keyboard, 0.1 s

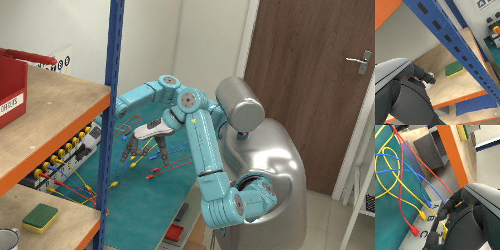R -249 1008 1592, -41 90 14, -36 -2 -93, 13, tips 18 27 106, 18 67 108, 7 43 74. L -13 727 1176, 0 100 0, 100 0 9, 72, tips 15 12 123, 16 -105 124, 6 -44 74. Base. Camera 1938, 7 46 89, 99 -14 0

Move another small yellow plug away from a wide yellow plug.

R> d5 f15 w4 i1 e3 j2 x1
